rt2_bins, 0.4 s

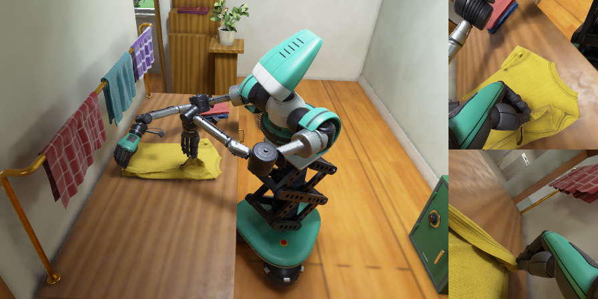R 771 -224 852, 49 8 -87, 55 75 37, 0, tips 13 45 125, 21 51 126, 4 47 125, -12 47 122, -28 49 109. L 500 -89 893, 17 30 -94, 42 84 34, 0, tips 14 -42 125, 21 -52 126, 3 -51 126, -13 -47 121, -28 -49 109. Base. Camera 994 914 1737, -44 -68 -59, -85 53 2

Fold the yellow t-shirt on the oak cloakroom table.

0 123 120 121 143 119 128 255 128 128 128 128 128 128 128 128 128 128 128 128 128 128 128 114 106 106 138 114 139 255 128 128 128 128 128 128 128 128 128 128 128 128 128 128 128 128 128 128
